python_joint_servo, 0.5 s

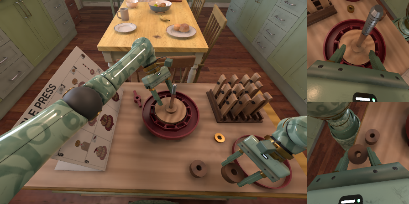R joints 45 86 -64 131 129 -73 -68, 265 -250 93, -31 57 -76, 88 48 0, 52. L joints 77 -7 -45 39 124 -128 -50, 542 -50 129, -46 -46 -76, -70 71 0, 71. Torso joints 239. Base. Head 1 51. Camera 185 1 546, 62 1 -78, 2 -100 0
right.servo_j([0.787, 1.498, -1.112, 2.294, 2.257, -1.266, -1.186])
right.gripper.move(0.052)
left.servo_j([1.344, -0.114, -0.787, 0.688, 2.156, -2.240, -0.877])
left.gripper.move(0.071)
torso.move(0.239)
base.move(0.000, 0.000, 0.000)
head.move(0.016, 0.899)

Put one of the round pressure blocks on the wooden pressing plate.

right.servo_j([0.787, 1.498, -1.111, 2.292, 2.263, -1.269, -1.188])
right.gripper.move(0.043)
left.servo_j([1.479, -0.080, -0.803, 0.760, 2.403, -2.403, -0.632])
